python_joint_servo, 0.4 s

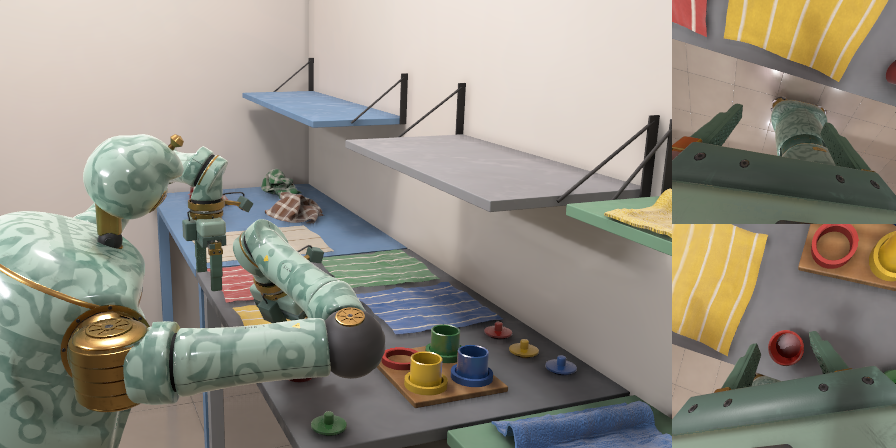R joints 116 23 -77 125 -143 114 37, 507 -16 856, 40 20 -90, 42 -91 -1, 69. L joints 147 57 -90 135 163 -119 120, 399 210 913, 0 0 -100, 0 -100 0, 110. Torso joints 91. Base. Camera 66 -1205 1408, 38 89 -26, 92 -39 1
right.servo_j([2.029, 0.408, -1.336, 2.180, -2.492, 1.992, 0.650])
right.gripper.move(0.069)
left.servo_j([2.572, 0.987, -1.577, 2.348, 2.851, -2.075, 2.097])
left.gripper.move(0.110)
torso.move(0.091)
base.move(0.000, 0.000, 0.000)

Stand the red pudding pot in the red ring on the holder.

right.servo_j([1.980, 0.410, -1.378, 2.200, -2.546, 1.959, 0.681])
